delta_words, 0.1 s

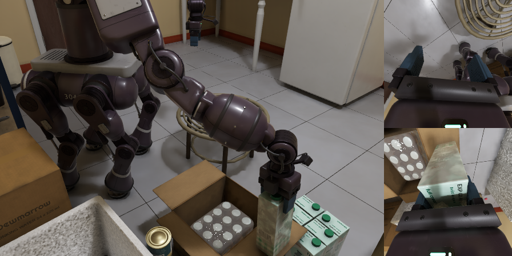R 235 599 571, 7 100 -7, 66 -9 -74, 58. L 18 427 1514, 0 100 0, -15 0 -99, 94. Camera 997, 0 54 84, 100 0 0

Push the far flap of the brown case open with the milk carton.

R left 1 up 4 tipaway 0 close 13 L right 0
